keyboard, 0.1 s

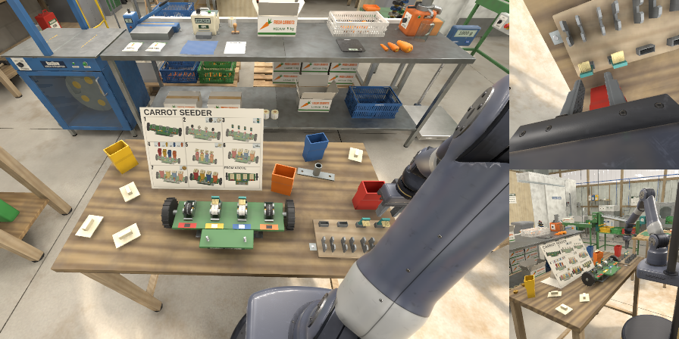R 403 614 352, -1 100 3, -100 -1 2, 35. Base. Camera 716, 0 76 65, 100 0 0

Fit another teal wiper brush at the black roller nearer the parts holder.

> d2 f7
